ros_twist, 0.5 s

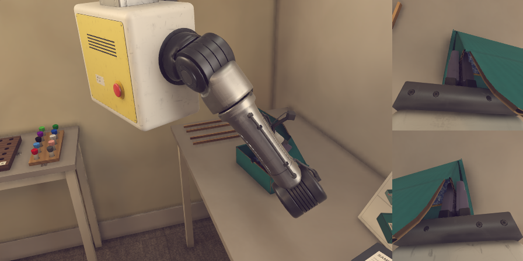R 437 -155 963, 69 -22 -69, -34 -94 -4, 2. L 496 55 965, 70 -17 -69, -20 -98 4, 2. Base. Camera -431 -817 1565, 54 72 -44, 78 -62 -6

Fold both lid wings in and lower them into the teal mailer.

right_twist: {linear: {x: -0.056, y: 0.011, z: -0.103}, angular: {x: -0.36, y: -0.86, z: 0.10}}
right_gripper: {position: 0.000}
left_twist: {linear: {x: -0.053, y: 0.020, z: -0.103}, angular: {x: -0.16, y: -0.92, z: -0.12}}
left_gripper: {position: 0.000}
cmd_vel: {linear: {x: 0.000, y: 0.000}, angular: {z: 0.000}}
